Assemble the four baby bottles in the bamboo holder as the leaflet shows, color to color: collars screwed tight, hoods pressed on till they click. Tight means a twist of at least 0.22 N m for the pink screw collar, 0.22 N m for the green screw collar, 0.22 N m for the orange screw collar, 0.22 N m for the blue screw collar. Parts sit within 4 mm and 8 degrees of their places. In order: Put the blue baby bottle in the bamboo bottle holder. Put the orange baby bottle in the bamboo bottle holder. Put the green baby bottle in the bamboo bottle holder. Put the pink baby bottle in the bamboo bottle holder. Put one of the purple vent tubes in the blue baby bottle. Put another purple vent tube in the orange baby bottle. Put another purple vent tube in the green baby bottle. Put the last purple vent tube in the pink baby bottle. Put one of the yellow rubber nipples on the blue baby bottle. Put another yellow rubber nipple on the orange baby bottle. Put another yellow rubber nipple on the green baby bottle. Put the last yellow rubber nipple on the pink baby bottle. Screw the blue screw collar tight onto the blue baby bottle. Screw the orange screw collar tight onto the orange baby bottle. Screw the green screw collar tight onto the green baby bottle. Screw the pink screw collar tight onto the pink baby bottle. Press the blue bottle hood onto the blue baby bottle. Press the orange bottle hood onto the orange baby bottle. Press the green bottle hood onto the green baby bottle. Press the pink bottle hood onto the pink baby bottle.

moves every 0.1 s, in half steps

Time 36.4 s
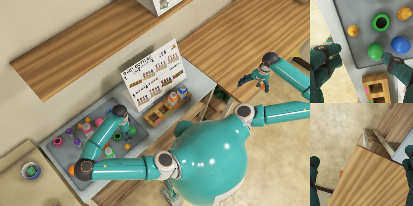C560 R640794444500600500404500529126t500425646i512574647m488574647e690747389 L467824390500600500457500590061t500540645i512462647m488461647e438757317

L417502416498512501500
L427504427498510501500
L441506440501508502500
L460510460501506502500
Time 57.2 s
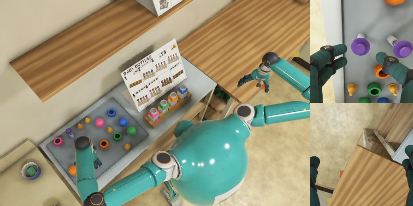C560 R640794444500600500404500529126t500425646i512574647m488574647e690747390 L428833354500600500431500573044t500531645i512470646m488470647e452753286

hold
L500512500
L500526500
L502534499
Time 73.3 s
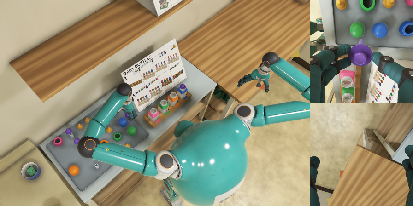C560 R640794444500600500404500529126t500425646i512574647m488574647e690747390 L475810412499600500433500574030t500524646i512476647m488477646e439754343

L601472575501500497500e533480609
L602474574e543478608
L602482574e553484605
L603490576e560488602
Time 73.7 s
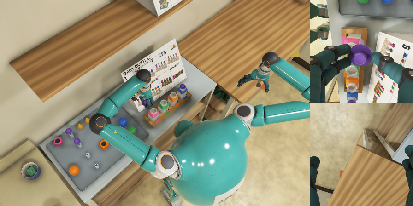C560 R640794444500600500404500529126t500425646i512574647m488574647e690747389 L497805429500600500432500574030t500524646i512476647m488477646e448750367

L606496576
L602500574499500498500
L602496574
L601500572
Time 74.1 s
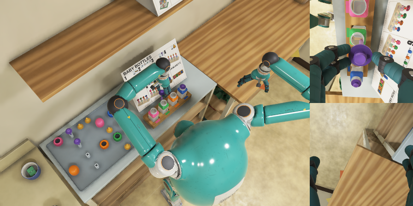C560 R640794444500600500404500529126t500425646i512574647m488574647e690747389 L520805445500600499432501574030t500524646i512476647m488477646e465749389

L593504565
L578506557
L551516539
L529522521
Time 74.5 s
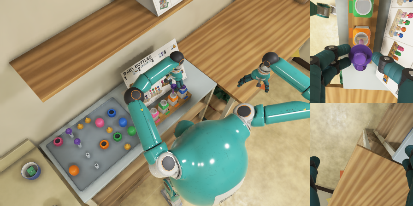C560 R640794444500600500404500529126t500425646i512574647m488574647e690747389 L535808455499600499433500574030t500524646i512476647m488477646e482750400

L511516508
hold
hold
hold
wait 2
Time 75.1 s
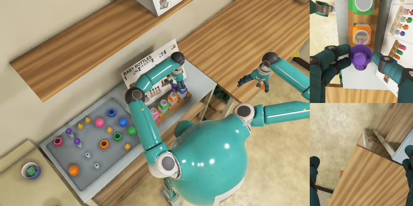C560 R640794444500600500404500529126t500425646i512574647m488574647e690747389 L536809456500600500433500574030t500524646i512476647m488477646e484752401

hold
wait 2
L496514500497500499500
L494528501
L496546502497500499500
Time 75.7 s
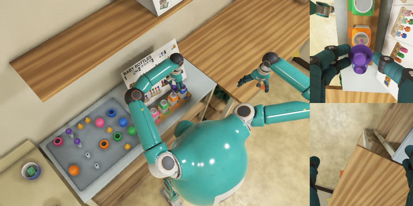C560 R640794444500600500404500529126t500425646i512574647m488574647e690747389 L535813456500600499433501574030t500524646i512476647m488477646e483753402

L499558503497500499500
L500562500
L500552500
L500544500
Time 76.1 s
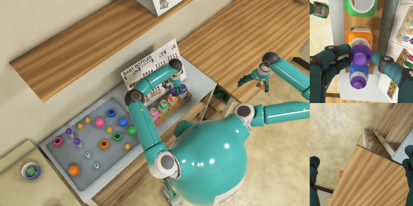C560 R640794444500600500404500529126t500425646i512574647m488574647e690747389 L535825456501600497433502574030t500524646i512476647m488477646e482760403

L502536499
L500526500
L500516500
hold
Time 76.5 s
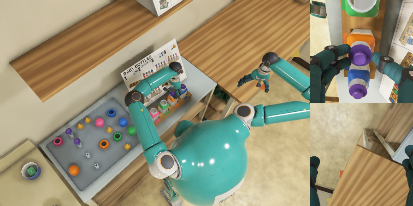C560 R640794444500600500404500529126t500425646i512574647m488574647e690747389 L535830456501600498433502574030t500524646i512476647m488477646e482763404

hold
hold
L498502501498500501500t500498499
L498500501t500499500i500501500m500501500
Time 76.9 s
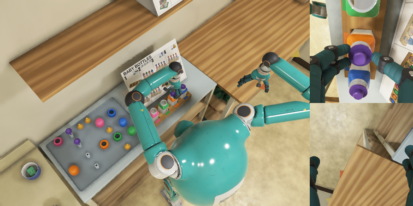C560 R640794444500600500404500529126t500425646i512574647m488574647e690747389 L535830456501600497433503574030t500524646i512476647m488477646e482763404

Lt500501500i500499500m500499500
Lt500502500i500498500m500498500
Lt500504500i500496500m500496500
Lt500504500i500496500m500496500
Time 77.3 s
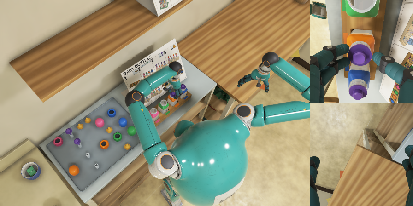C560 R640794444500600500404500529126t500425646i512574647m488574647e690747389 L535830456501600497433503574035t500526646i512474647m488475646e482763404

Lm500496500
Li500499500m500498500
L500496500t500502500
L500482500t500501500
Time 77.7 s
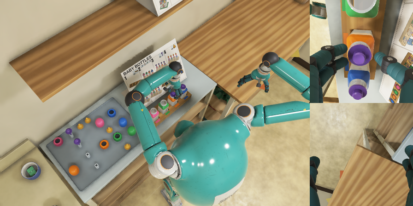C560 R640794444500600500404500529126t500425646i512574647m488574647e690747389 L535830456501600497433503574041t500530646i512471647m488471646e482763404

L497464499
L488452495500498500500
L475448486500496500500t500501500i500499500m500499501
L447466471500494500500
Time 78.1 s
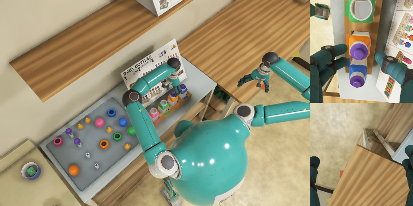C560 R640794444500600500404500529126t500425646i512574647m488574647e690747389 L532821454501600497432503573042t500530646i512471647m488471646e480758402

L421486459500494500500m500499500
L400502448500492500500
L391506443500490500500
L389510440501488502500
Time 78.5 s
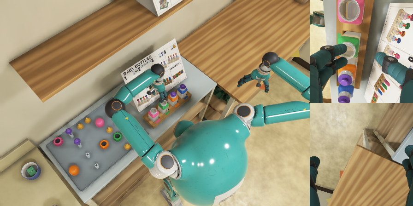C560 R640794444500600500404500529126t500425646i512574647m488574647e690747389 L509820443501600498426502568043t500531646i512470647m488470646e462756389

L389512440501488502500
L389512440498490501500e434498410
L389512440498490501500
L389510440501490502500
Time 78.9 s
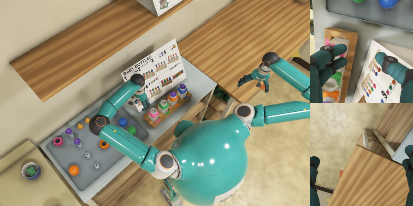C560 R640794444500600500404500529126t500425646i512574647m488574647e690747389 L484822429501600499421502561043t500531646i512470647m488470646e446756368

L389512440500490500500
L386512439498490501500
L389512440499490503500
L390510441501488502500
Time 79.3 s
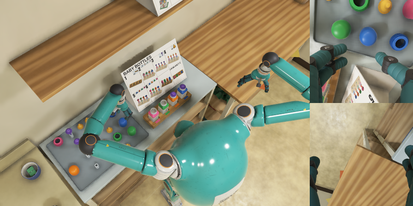C560 R640794444500600500404500529126t500425646i512574647m488574647e690747389 L460825417501600499417501555043t500531646i512470647m488470646e438758348

L389510440501488502500e489500420
L388512438499490503500e494498427
L391512439500490500500e498502434
L389510440500488500500
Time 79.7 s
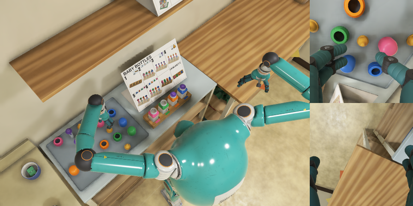C560 R640794444500600500404500529126t500425646i512574647m488574647e690747389 L435827404501600500412501548043t500531646i512470647m488470646e436759331

L389510440501490502500
L390512437499490503500
L393510440501490502500
L403510446501490502500
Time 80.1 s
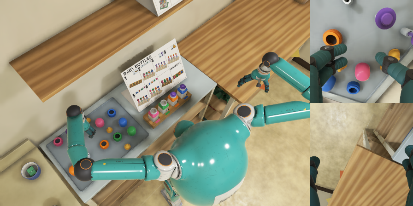C560 R640794444500600500404500529126t500425646i512574647m488574647e690747390 L411830391501600500409501541043t500531646i512470647m488470646e436761322

L417512455501492502500
L442516469499494503500
L466516481
L485510492
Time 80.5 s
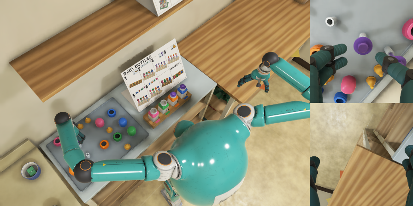C560 R640794444500600500404500529126t500425646i512574647m488574647e690747390 L400833385500600500407500538043t500531646i512470647m488470646e436763320

hold
hold
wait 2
L498514501
L498526501
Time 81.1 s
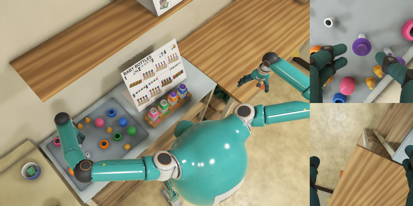C560 R640794444500600500404500529126t500425646i512574647m488574647e690747390 L399834385500600500407500538043t500531646i512470647m488470646e436763321

L500534500
L500534500
L500528500
L499518498
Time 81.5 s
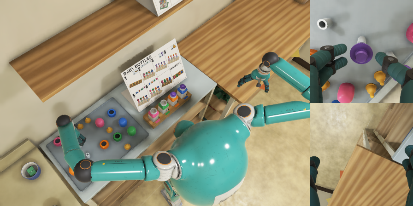C560 R640794444500600500404500529126t500425646i512574647m488574647e690747390 L399840385500600500407500538043t500531646i512470647m488470646e435766321

L500508500
hold
L500500500
Lt500495500i500505500m500504500
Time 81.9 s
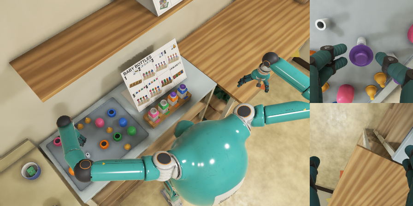C560 R640794444500600500404500529126t500425646i512574647m488574647e690747390 L399842385500600500407500538043t500530646i512470647m488470646e435766322

Lt500494500m500505500
Lt500494500i500505500
Lt500494500i500505500m500505500
Lt500494500i500506500m500505500
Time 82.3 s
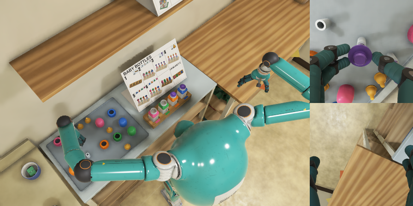C560 R640794444500600500404500529126t500425646i512574647m488574647e690747390 L399842385500600500407500538031t500524646i512475647m488476647e435766322

Lt500499499i500501499m500505500
Lt500496499i500503499m500501500
Lt500495498m500501499
hold
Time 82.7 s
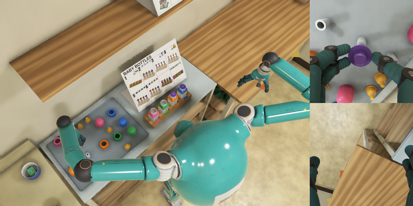C560 R640794444500600500404500529126t500425646i512574647m488574647e690747390 L399842385500600500407500538030t500523646i512475647m488476647e435766322

Lm500502499
Li500504499
hold
hold
L500482500
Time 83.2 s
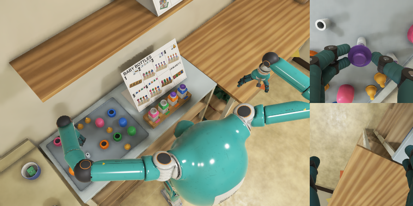C560 R640794444500600500404500529126t500425646i512574647m488574647e690747390 L399842385500600500407500538030t500523646i512475647m488476646e435766322

L501462502e506478495
L506440504
L517430507
L541440519500504500500
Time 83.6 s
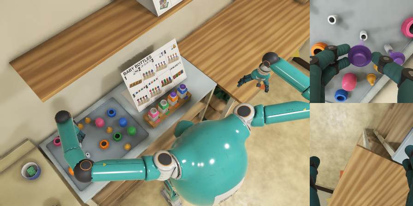C560 R640794444500600500404500529126t500425646i512574647m488574647e690747389 L402828386499600500407499538030t500523646i512475647m488476646e436761320

L567460535499508498500
L591470546499510498500
L606474554500512500500
L611476556500512500500
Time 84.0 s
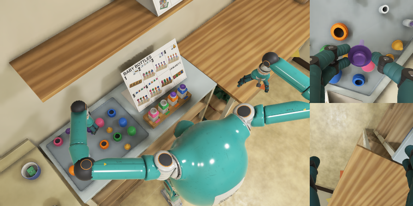C560 R640794444500600500404500529126t500425646i512574647m488574647e690747390 L419822395499600500410499544030t500523646i512475647m488476646e437758322

L613474555501512497500
L611474556501512497500e501484547
L611474556499512498500
L614474557499512498500
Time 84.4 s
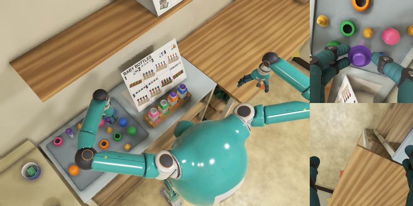C560 R640794444500600500404500529126t500425646i512574647m488574647e690747390 L448816408500600500415500553030t500523646i512475647m488476646e437755332

L610474554499512498500
L611474556501512497500
L611474556501512497500e521480581
L613474555500512500500
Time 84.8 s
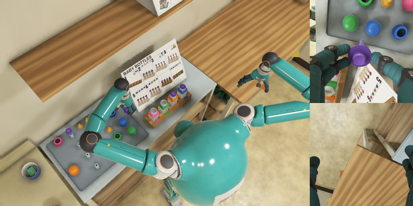C560 R640794444500600500404500529126t500425646i512574647m488574647e690747390 L472810419500600500420500561030t500523646i512475647m488476646e440752348

L613474555500512500500
L613480555501512497500
L613480555501512497500
L613488555501512497500
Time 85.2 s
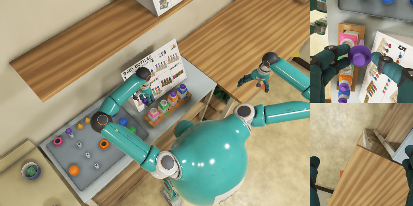C560 R640794444500600500404501529126t500425646i512574647m488574647e690747390 L497806431500600500426500567030t500523646i512475647m488476646e449749369

L613496555502512499500
L603502549500512500500e567490578
L586506542500510500500
L556516527
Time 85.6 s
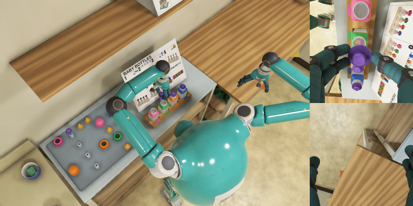C560 R640794444500600500404500529126t500425646i512574647m488574647e690747390 L518807441499600499432500573030t500523646i512475647m488476646e464747386

L530520514502502499500
L513516507
hold
hold
hold
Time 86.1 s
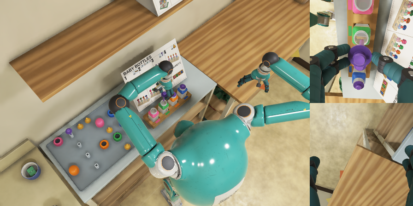C560 R640794444500600500404500529126t500425646i512574647m488574647e690747389 L521809442500600500432500573030t500523646i512475647m488476646e467749390

L496512502498500496500
L495528503495500494500
L496548502494500496500
L499560503
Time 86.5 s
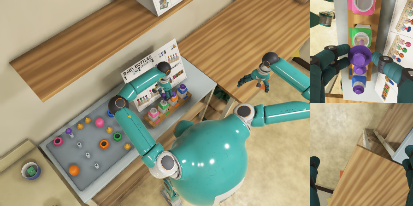C560 R640794444500600500404500529126t500425646i512574647m488574647e690747390 L520814442502600497432504573030t500523646i512475647m488476646e466753391

L500562500
L500554500499500498500
L500544500
L500538500
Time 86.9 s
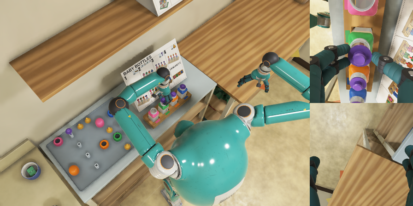C560 R640794444500600500404500529126t500425646i512574647m488574647e690747389 L520827443503600496432505573030t500523646i512475647m488476646e465759392

L500526500
L500516500
L500508500
hold
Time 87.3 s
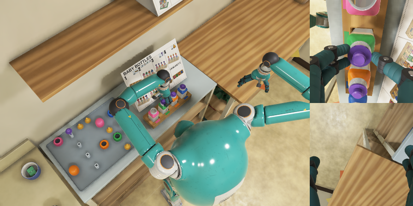C560 R640794444500600500404500529126t500425646i512574647m488574647e690747389 L520831442503600496432505574030t500523645i512475647m488476646e465761393

hold
L496502502498500501500t500498500i500503500
L496500502t500499500i500501500m500501500
L498500501t500501500i500499500m500499500
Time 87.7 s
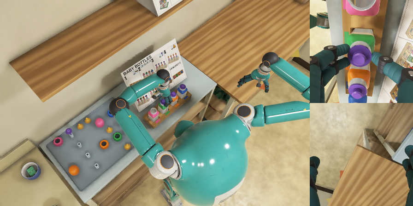C560 R640794444500600500404500529126t500425646i512574647m488574647e690747390 L520830442503600495433506574031t500523646i512475647m488475646e465761393

Lt500502500i500498500m500498500
Lt500504500i500497500m500497500
Lt500504500i500497500m500496500
Li500497500
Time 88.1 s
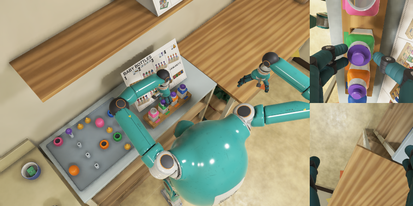C560 R640794444500600500404500529126t500425646i512574647m488574647e690747390 L520831443503600495432506574038t500527646i512471647m488472646e465761393

hold
L500496500t500502500i500501500m500501500
L500480500i500501500m500501500
L497464499
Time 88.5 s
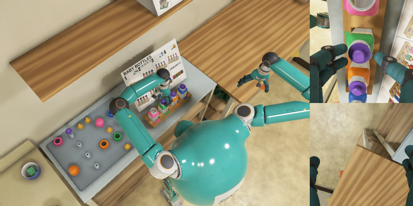C560 R640794444500600500404500529126t500425646i512574647m488574647e690747389 L520828443503600495432505574041t500529646i512471647m488472646e465760393

L487452496
L473448491t500502500i500499500m500498501
L445466481
L420490471500500500500m500499500
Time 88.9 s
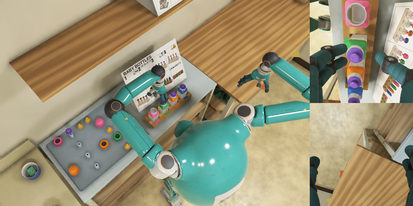C560 R640794444500600500404500529126t500425646i512574647m488574647e690747389 L511819440503600496432505573043t500531646i512470647m488470647e461755387

L397504465
L384508462503500501500
L380510458e444502416
L382512457501500502500
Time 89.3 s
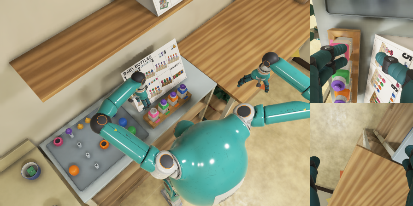C560 R640794444500600500404500529126t500425646i512574647m488574647e690747389 L486821431503600497432504573043t500531646i512470647m488470647e447757371

L381512459
L381514459501500502500
L380512458
L380512458
